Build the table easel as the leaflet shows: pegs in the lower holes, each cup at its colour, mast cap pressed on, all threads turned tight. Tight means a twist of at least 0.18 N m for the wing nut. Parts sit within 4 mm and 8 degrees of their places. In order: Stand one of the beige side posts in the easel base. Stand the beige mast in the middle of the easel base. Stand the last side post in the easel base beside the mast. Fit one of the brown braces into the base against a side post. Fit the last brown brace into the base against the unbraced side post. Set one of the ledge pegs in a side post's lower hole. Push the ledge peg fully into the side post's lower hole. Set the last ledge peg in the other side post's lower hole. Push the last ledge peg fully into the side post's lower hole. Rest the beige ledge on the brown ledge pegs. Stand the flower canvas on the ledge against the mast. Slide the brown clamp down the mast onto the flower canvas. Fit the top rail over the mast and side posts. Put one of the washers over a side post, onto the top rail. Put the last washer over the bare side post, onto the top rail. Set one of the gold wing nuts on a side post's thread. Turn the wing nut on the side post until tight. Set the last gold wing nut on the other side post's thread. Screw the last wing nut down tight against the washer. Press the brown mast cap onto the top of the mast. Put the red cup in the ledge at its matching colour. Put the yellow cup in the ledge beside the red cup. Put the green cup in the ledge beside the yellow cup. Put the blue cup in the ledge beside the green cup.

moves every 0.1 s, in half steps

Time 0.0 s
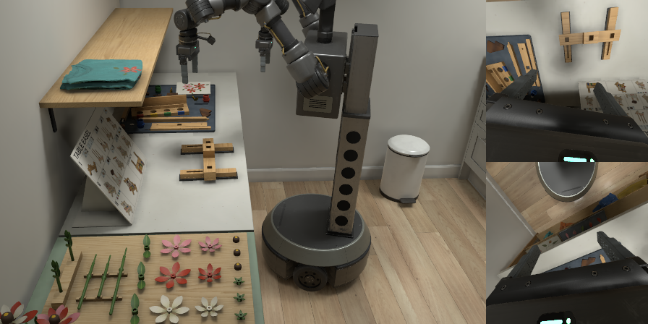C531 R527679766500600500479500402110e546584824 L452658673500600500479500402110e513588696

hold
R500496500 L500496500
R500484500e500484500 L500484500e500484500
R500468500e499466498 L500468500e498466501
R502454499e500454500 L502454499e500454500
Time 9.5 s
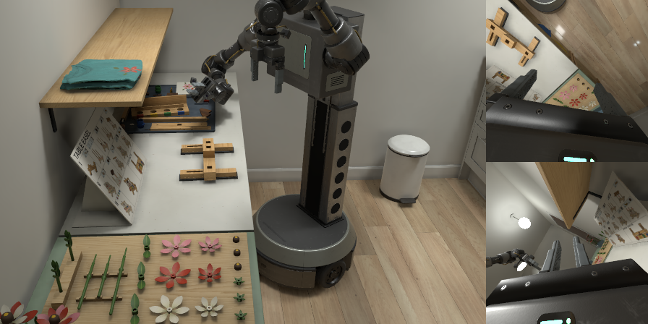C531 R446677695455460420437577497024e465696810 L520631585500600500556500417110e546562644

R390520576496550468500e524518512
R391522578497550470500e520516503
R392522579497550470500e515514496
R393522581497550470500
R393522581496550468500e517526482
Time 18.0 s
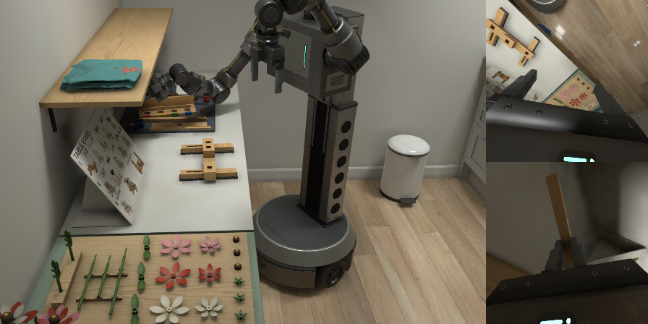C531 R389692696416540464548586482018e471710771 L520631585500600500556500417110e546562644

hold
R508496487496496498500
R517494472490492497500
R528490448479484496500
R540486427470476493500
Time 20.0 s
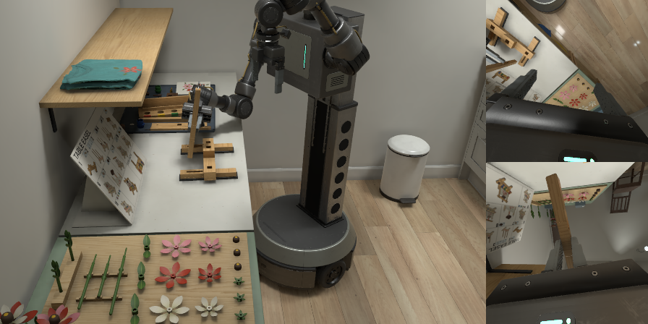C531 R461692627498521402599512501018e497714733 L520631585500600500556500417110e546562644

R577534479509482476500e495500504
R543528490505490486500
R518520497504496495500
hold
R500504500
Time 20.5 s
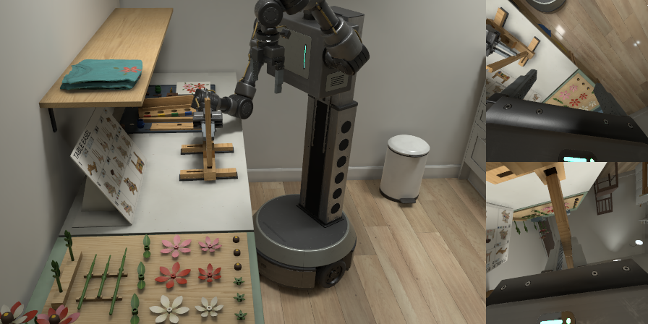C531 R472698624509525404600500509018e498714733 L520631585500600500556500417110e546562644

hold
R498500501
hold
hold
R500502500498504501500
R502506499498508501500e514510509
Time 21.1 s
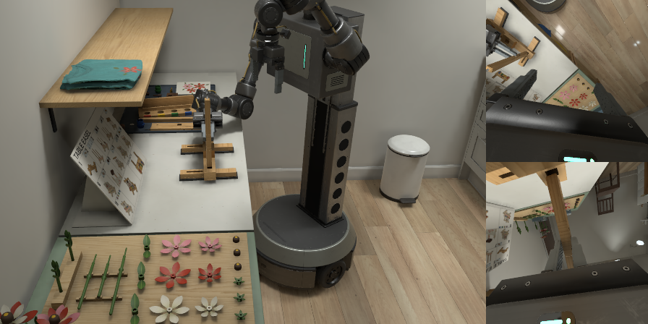C531 R472699624507524403600501508018e498714733 L520632585500600500556500417110e546562644

R503508498500510500500e512512516
R502508499e501508514
R501510502e497506512
R498512501
R500512500
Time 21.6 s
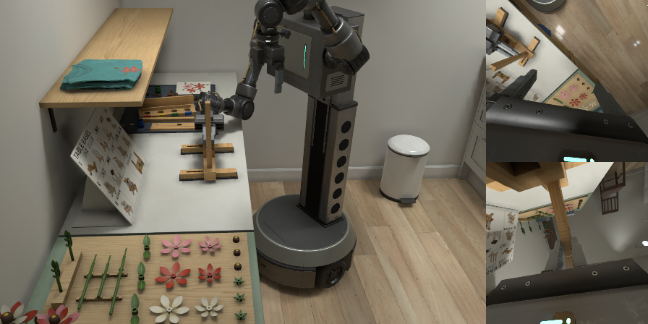C531 R472701624504525403600500504018e499716737 L520631585500600500556500417110e546562644

R500512500
R501510502
R500510500
R500512500
R500512500
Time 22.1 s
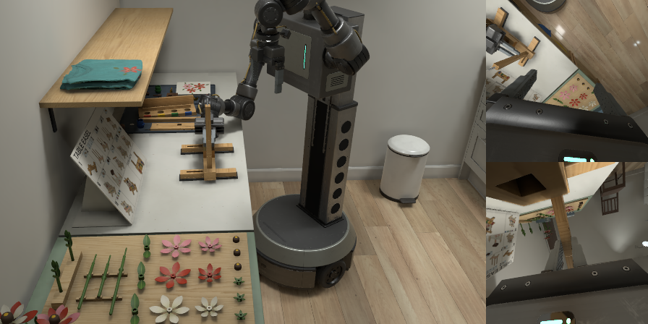C531 R472704624504525403600501504018e500717737 L520631585500600500556500417110e546562644

R500510500
R500510500
R501512502
R501512502
R500512500
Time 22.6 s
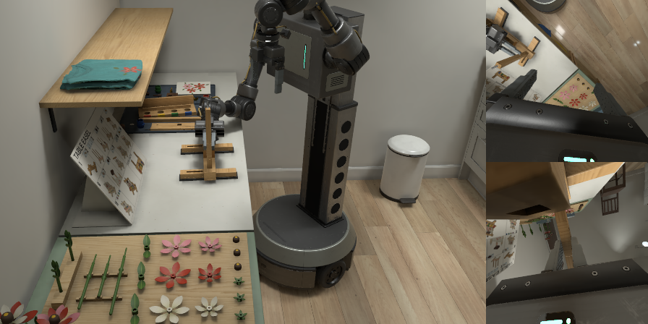C531 R472707624504524403600501504018e501718738 L520631585500600500556500417110e546562644

R500510500
R500512500
R500516500
R500500500
hold
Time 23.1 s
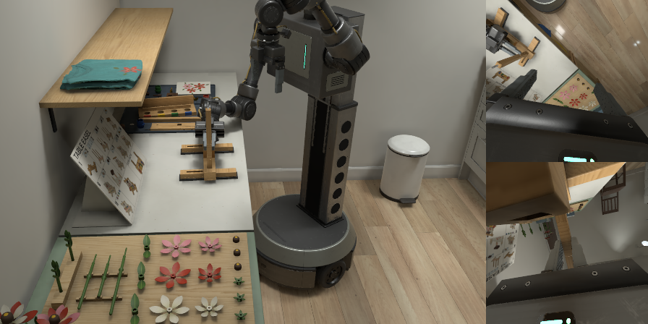C531 R472708624504523403600501504018e501718739 L521631585500600500556500417110e546562644

hold
hold
hold
R500500500
R500500500500500500513
hold
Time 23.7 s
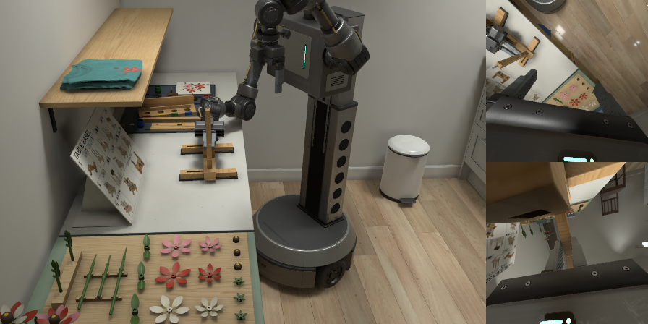C531 R472708624504524403600501504018e501718739 L520631585500600500556500417110e546562644

hold
hold
R501498502
R499492506
R498482517
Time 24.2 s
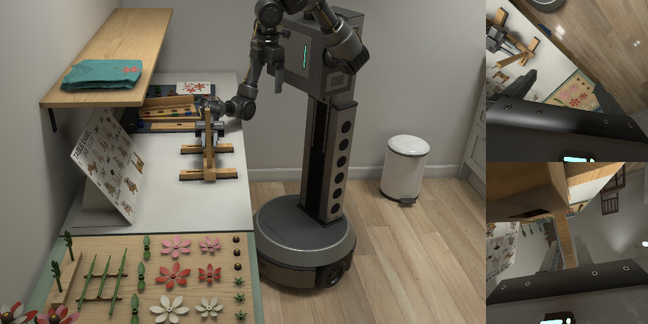C531 R472707625504524403600501504031e501718739 L520631585500600500556500417110e546562644

R497468532
R493460553
R487458572501500502500
R481458590
R476458604504498502500
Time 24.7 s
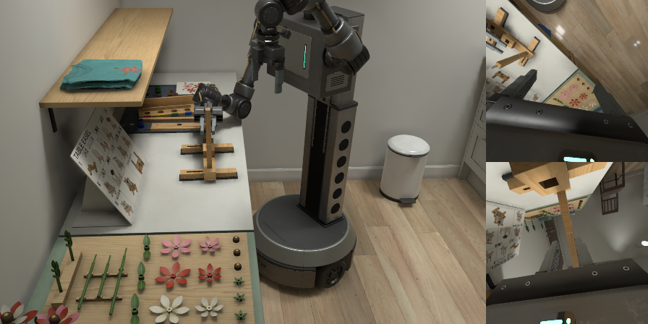C531 R469697640503525403600501504031e495719747 L520631585500600500556500417110e546562644

R472460612e419486589
R473462613504498502500e404474615
R473462611e409464622
R475462607501498502500e419454625
R480468593501498502500e438454610
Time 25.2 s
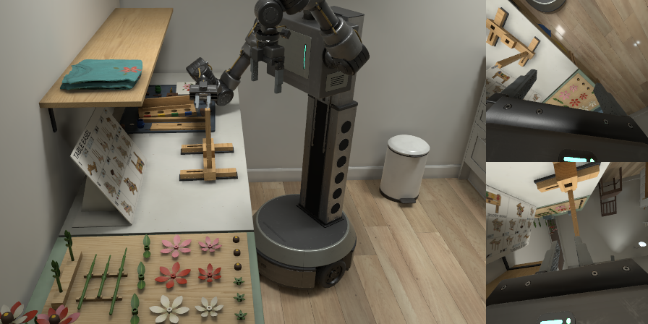C531 R462687669503528404600503504031e473712776 L520631585500600500556500417110e546562644

R487476565503498500500e461466575
R492484539
R496494515
hold
R500500500
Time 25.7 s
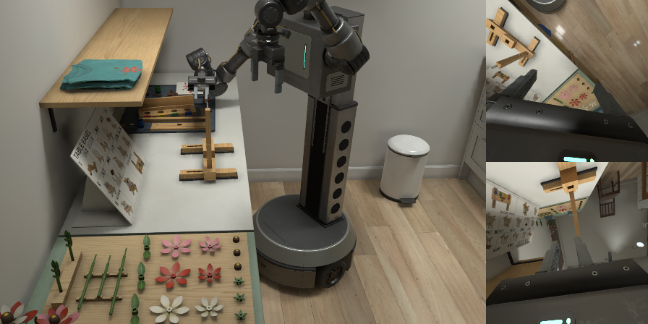C531 R461684679504529404600503505031e468707786 L520632585500600500556500417110e546562644

hold
hold
B500500494
B500500480
R498500501 L498500501 B500500462
R496500505 B500500447
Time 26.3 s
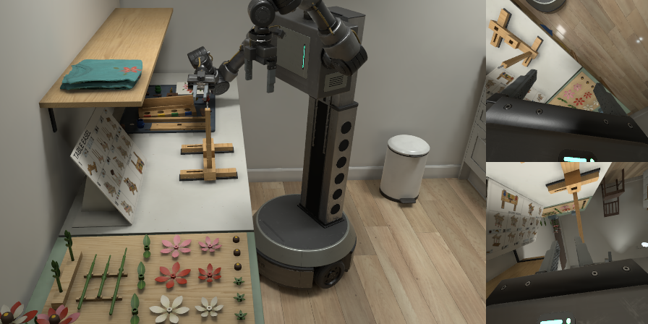C531 R458684685499529404600503499031e471707793 L512632588500600500551500414110e541562646

L495498506 B500500439
B500500438
B500500447
B500500461
L504500495 B500500480
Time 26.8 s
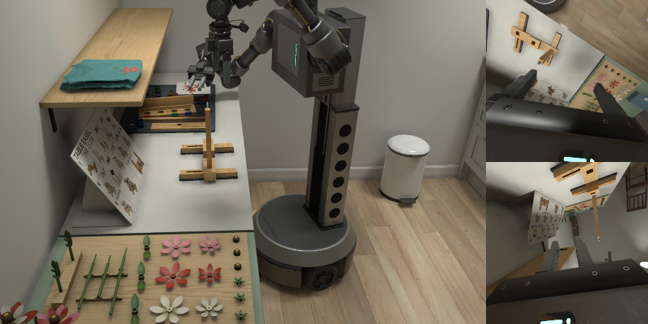C531 R451684712479529407598503479031e486707814 L484631606500600500532500405110e524562656

R502500496501500502500
R501500494 L504500495
hold
hold
hold
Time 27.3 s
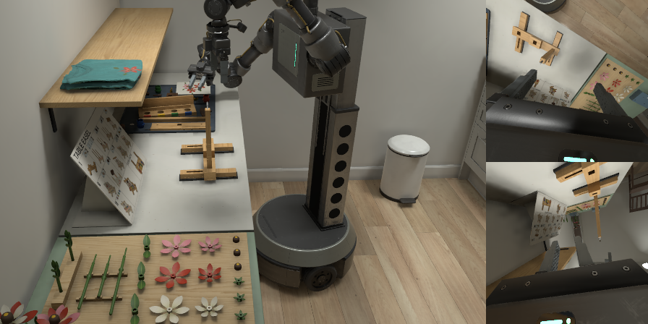C531 R451684712478529407598504478031e486707814 L483631606500600500532500405110e524562657

R498504504502498503500
R496508505508494507500
R493516508518486514500e468462527
R490524513526480521500e455444537
R483530521531474524500e449430542
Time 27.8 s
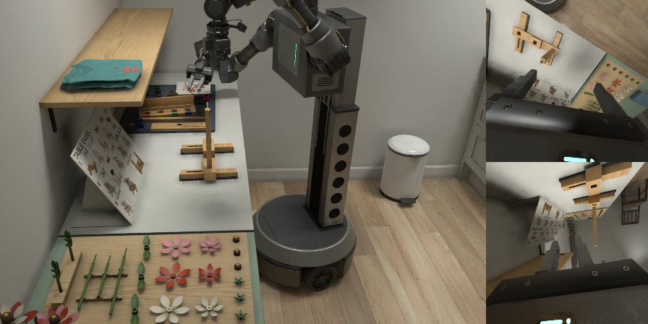C531 R449687714483538409598515488031e481700819 L483631606500600500532500405110e524562657

R483536523535472529500e446420538
R479536526537470532500e444412532
R482536526537470529500e449416522
R481536527537470529500e451416512
R479536526539470531500e455418504
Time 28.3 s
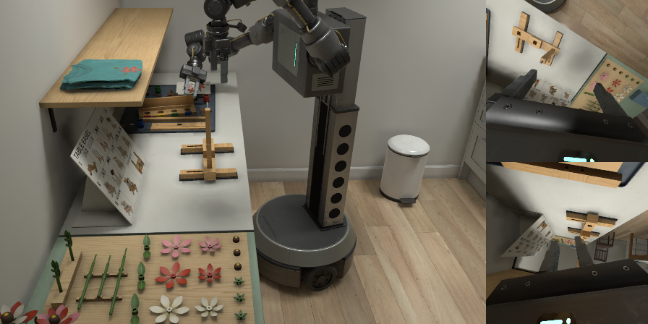C531 R444697721492563423589539523031e468679826 L483631606500600500532500405110e524562657

R478536527539470531500e458422494
R478534527539470531500e462428486
R476534528539470531500e465430484
R476532528536470531500e470434480
R476534528539470531500e472436476
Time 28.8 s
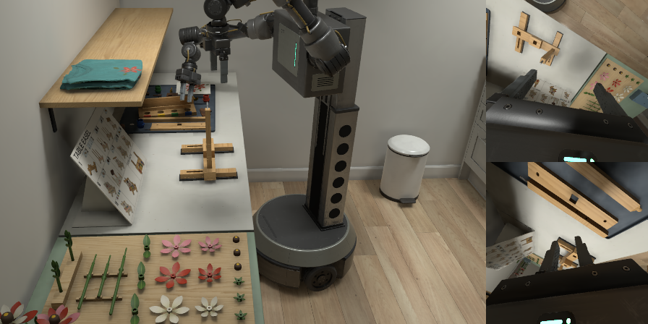C531 R438706728490583446565547560031e458660823 L483631606500600500532500405110e524562657

R476534528539470531500e473438468
R475532527537470532500e477442470
R473532528536470531500e480448467
R473530528539470531500e480448460
R473530528539470531500e482452456
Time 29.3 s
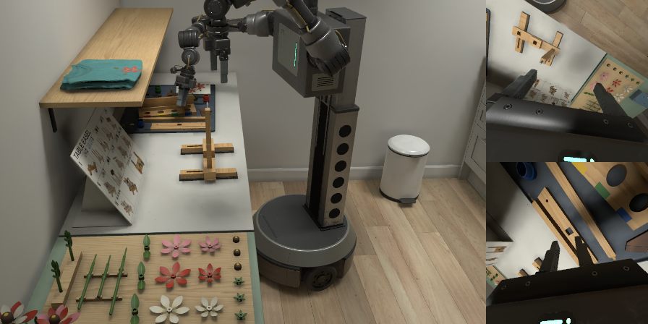C531 R431715735476593472532535588031e452645815 L483631606500600500532500405110e524562657

R473528528537470532500e485450454
R472528526536472531500e487454450
R474526525536472531500e486466448
R475522524533474527500e492484453
R482516516526480521500e492494463
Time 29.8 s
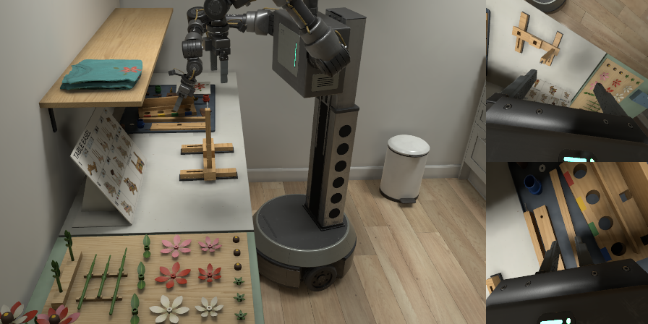C531 R424722742455589493500508600031e449636802 L483631606500600500532500405110e524562657

R488510511518488514500e495496471
R495506506508494507500e498494487
Re500496497
R500500500500500500500
hold
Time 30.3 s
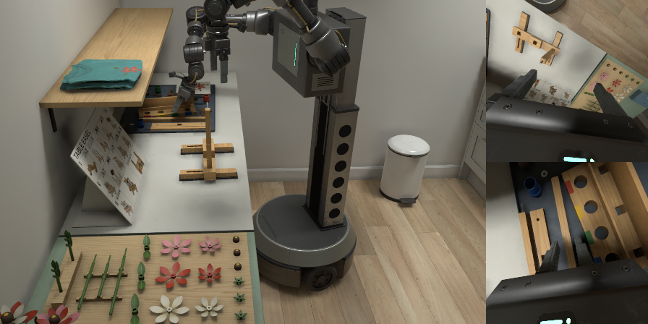C531 R423724744450587497494500600031e448635799 L483631606500600500532500405110e524562657

R502500499
R503504500
R500508500
R500516500
R500524500
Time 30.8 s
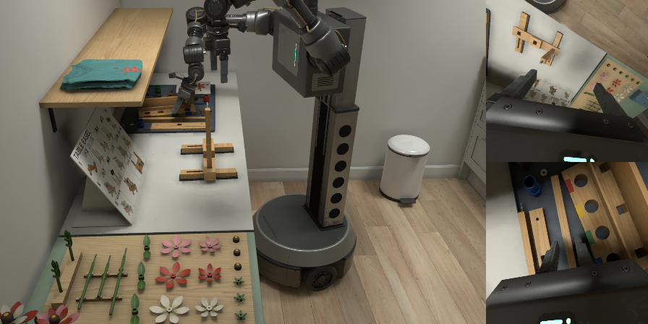C531 R423725743450587497494500600031e448636799 L483631606500600500532500405110e524562657

R502530499
R500534497
R500536497
R502532499
R502524499
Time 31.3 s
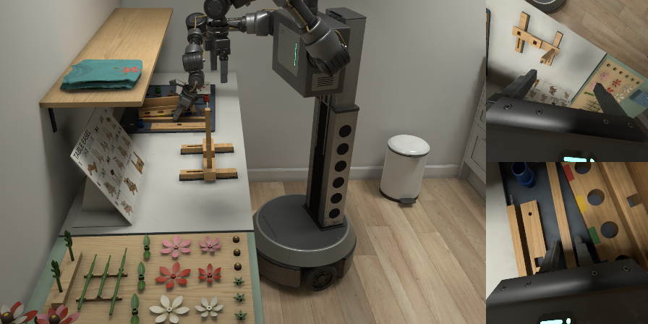C531 R423734743450587497494500600031e448643798 L483631606500600500532500405110e524562657

R502516499
hold
R500502500500500500478
hold
hold
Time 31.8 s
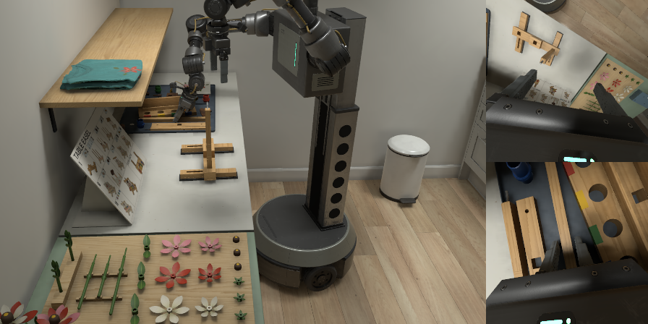C531 R423736743450587497494500600030e449644797 L483631606500600500532500405110e524562657

hold
hold
hold
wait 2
R500492500
R500482500
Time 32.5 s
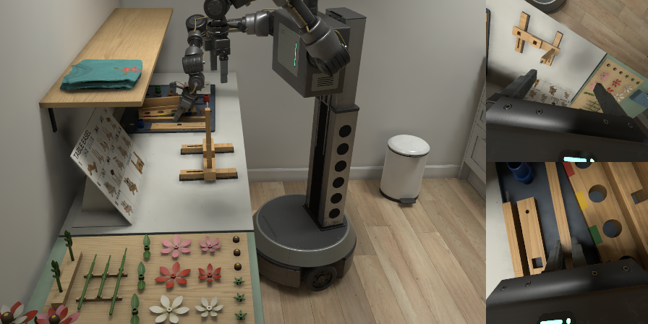C531 R423735743450587497494500600017e449644797 L483631606500600500532500405110e524562657

R500466500
R502454499
R502440496500502500500
R504430492498504497500e498436491
R511424482493508490500e500420487
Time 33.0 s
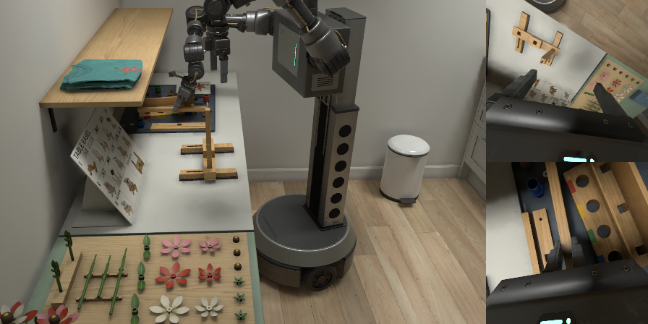C531 R423721742451587497496502600017e448634797 L483631606500600500532500405110e524562657

R520424467488514484500e504424485
R530420450480522477500e507422482
R536422438475526471500e509430486
R538418428472530466500e509446488
R542418423471532465500e508460494
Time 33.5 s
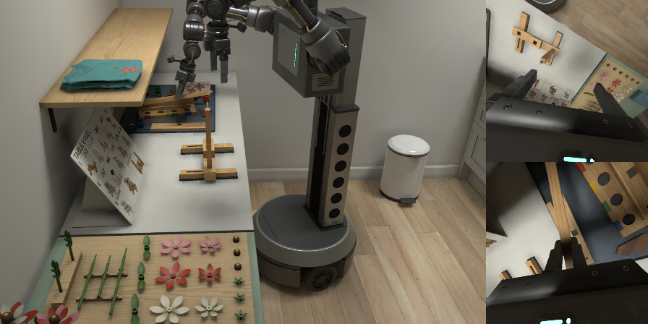C531 R432700727472595487521520596017e450616793 L483631606500600500532500405110e524562657

R542418423469532466500
R542416423468532464500
R539416423469530463500
R541416421471530465500
R541424419469532466500
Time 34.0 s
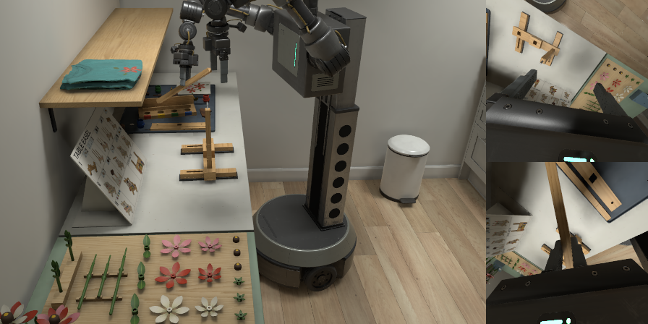C531 R443678706495593465555532577017e451610792 L483631606500600500532500405110e524562657

R541434416469532466500
R543450412469532463500e495518484
R545466408469532463500
R549484400469532466500
R549500395469532466500
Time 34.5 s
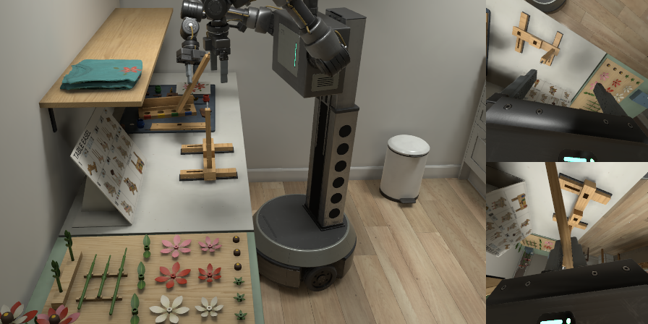C531 R455668681509579440584526548017e450616786 L483631606500600500532500405110e524562657

R549510392469532466500
R549514392469532466500
R549516395469532466500
R547518399470530467500
R537520417475526474500
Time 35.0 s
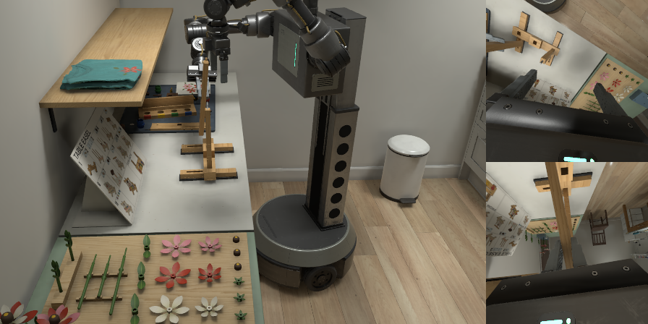C531 R467672654511557418598506517017e449638773 L483631606500600500532500405110e524562657

R528522438481520479500
R515520466489512488500
R506518488
hold
hold
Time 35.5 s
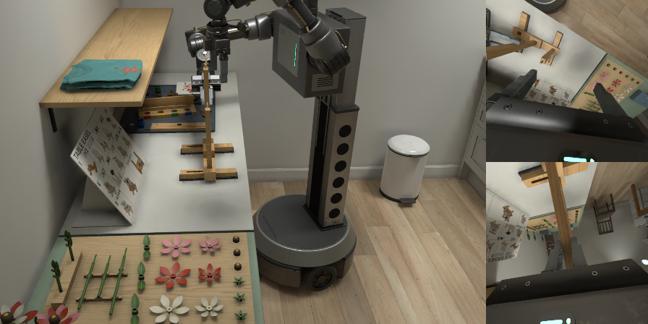C531 R470676648508550414600500510017e451649768 L483631606500600500532500405110e524562657

hold
R500500500
hold
R500504500
R500508500498498501500
R502512499
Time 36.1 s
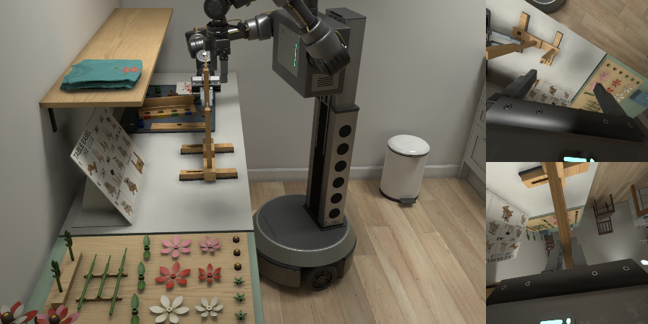C531 R470677647509550414599500510017e451650768 L483631606500600500532500405110e524562657

R500512500
R500510500
R500510500
R500512500
R500512500
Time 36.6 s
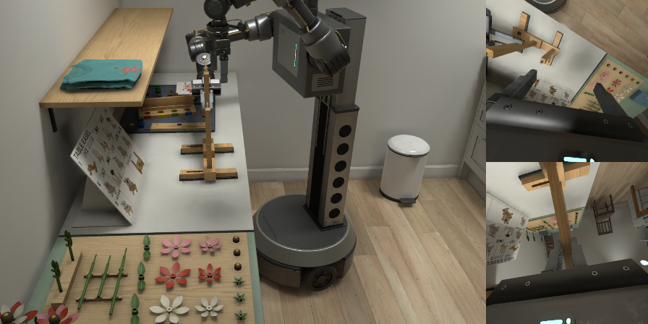C531 R470680647509550414599500511017e451652768 L483631606500600500532500405110e524562656

R498510501
R500510500
R500512500
R500512500
R500512500
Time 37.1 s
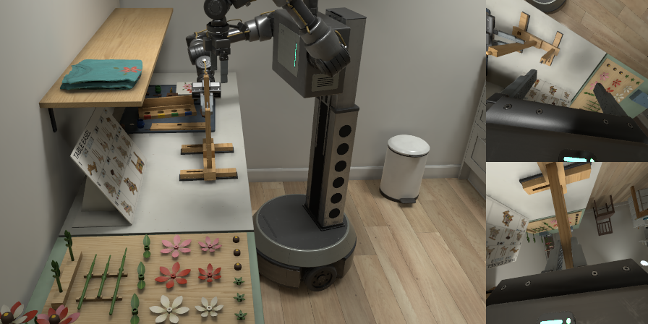C531 R470683647509550414599500511017e452655768 L483631606500600500532500405110e524562657

R500510500
R500510500
R500510500
R500510500
R500510503
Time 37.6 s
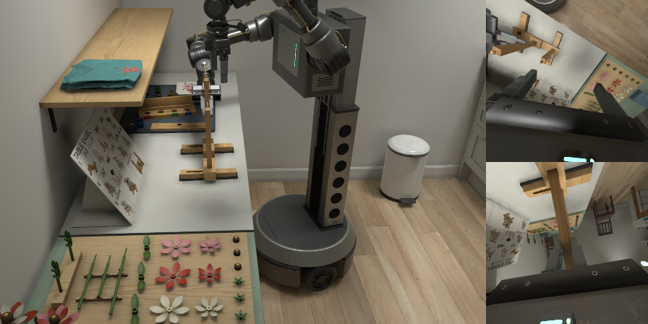C531 R470686647509550414599500511017e452657768 L483631606500600500532500405110e524562657

R501512502
R500512500
R500510500
R500510500
R500510500
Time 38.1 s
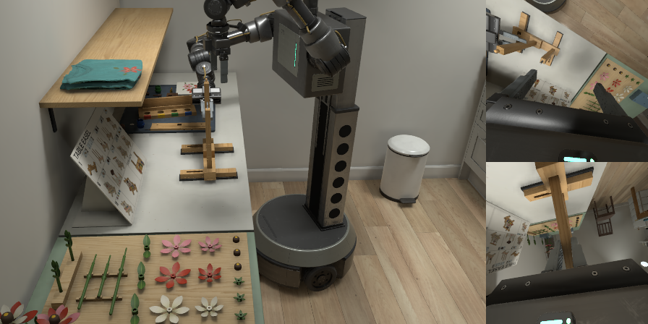C531 R470690647509550414599500511017e453659769 L483631606500600500532500405110e524562657

R500510500
R500510500
R500512500
R501512502
R501512502
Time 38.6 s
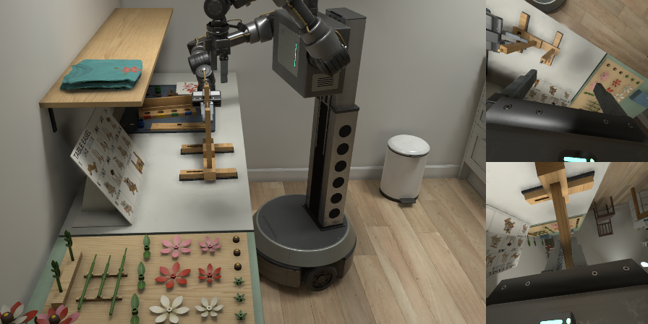C531 R470692647509550414599500511017e453661769 L483631606500600500532500405110e524562657

R500510500
R500510500
R500510500
R500512500
R500516500e501504502
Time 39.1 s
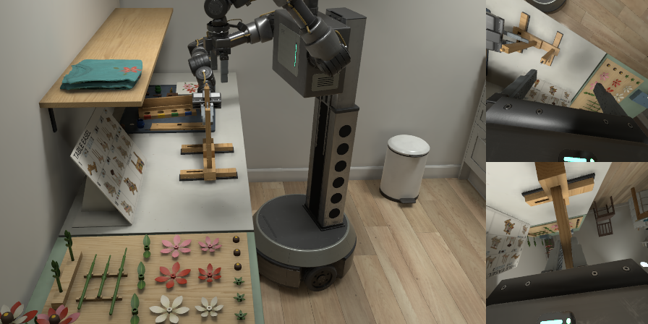C531 R470694647509549413599501511017e454663769 L484631606500600500532500405110e524562657

R500500500
hold
hold
hold
hold
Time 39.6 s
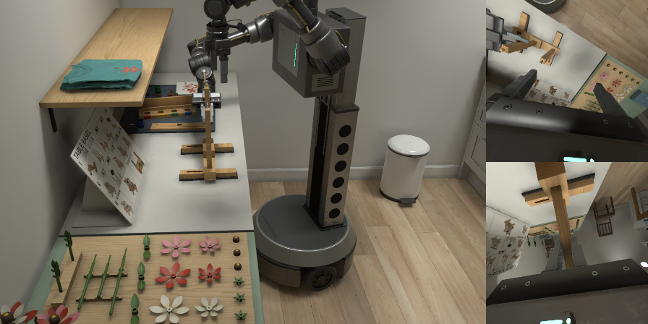C531 R470694647509550414599501511017e453662769 L483631606500600500532500405110e524562657

hold
R498500501500500500513
hold
R500500500
hold
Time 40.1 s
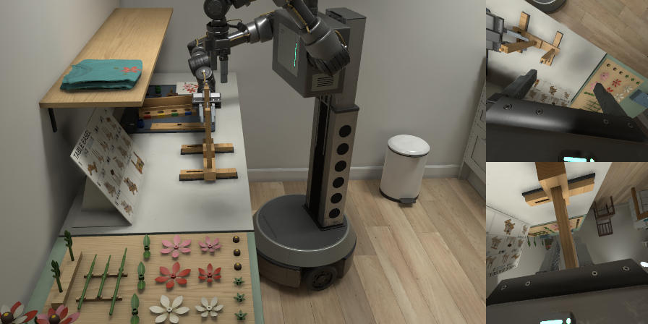C531 R470694647509550414599501511030e453662769 L483631606500600500532500405110e524562657

R500498503
R498494511
R501488524501498502494
R505484544502494503500
R517488562508486507500
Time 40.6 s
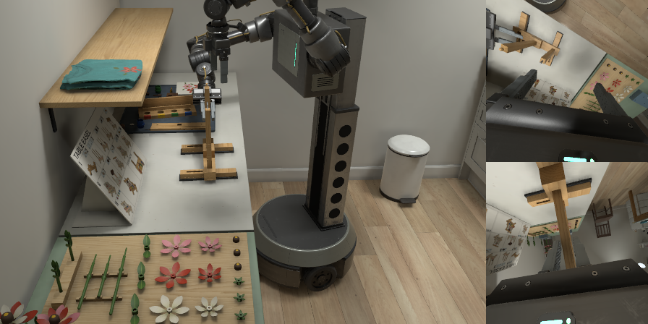C531 R470692654510551415599502513024e452660774 L483631606500600500532500405110e524562657

R536500581514476515500
R552512591520466523500
R561520597523458527500
R559526598525454529500
R548530597526454528500
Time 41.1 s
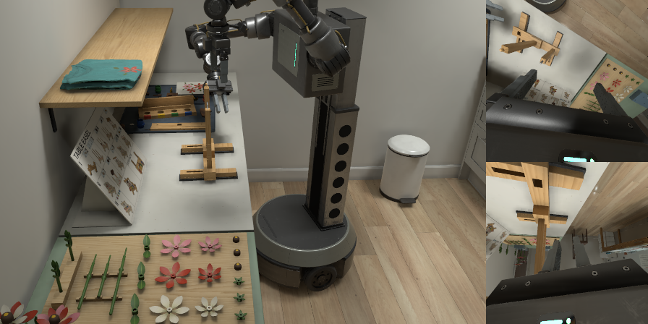C531 R484696678523569431587517547024e449650784 L483631606500600500532500405110e524562657

R523532590526454528500
R496536584527454529500
R466540574527454529500
R435542567527454529500e497450492
R413544561526454528500e500450487
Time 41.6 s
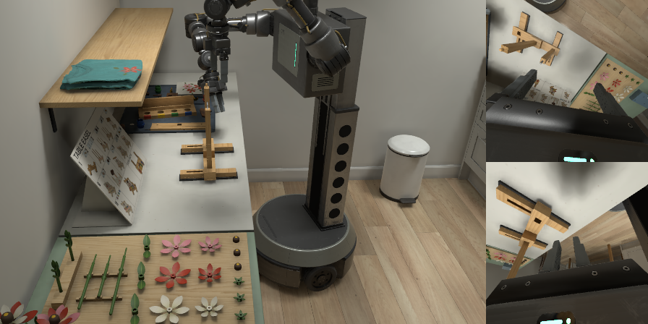C531 R476705698525588460555521581024e448638786 L483631606500600500532500405110e524562657

R402544557525454529500
R401544555526454531500
R400544556526454531500
R398542555526456531500
R402540552525458529500
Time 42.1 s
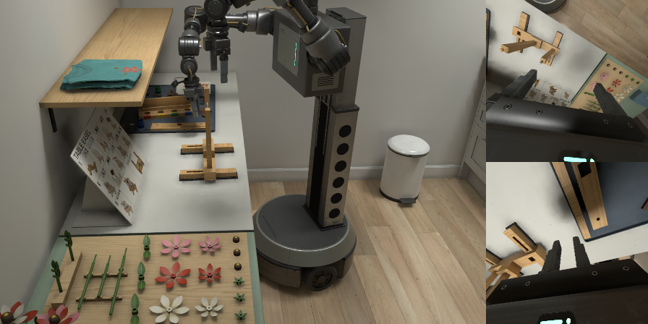C531 R450717713511599489513509599024e448629779 L483631606500600500532500405110e524561657

R415534544521464524500
R439524532515474519500
R465514517510484513500
R485506506
hold
